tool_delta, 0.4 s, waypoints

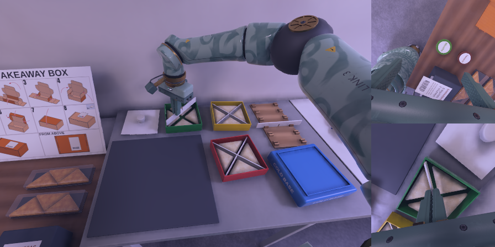R -33 398 453, 0 100 0, -79 0 62, 2. L -463 317 -68, 1 100 -1, -35 1 94, 110. Base. Head -21 46. Camera 472, 0 71 70, 100 0 0

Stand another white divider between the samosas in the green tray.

R499500522500500501499 L500500500 B500500500 E501500
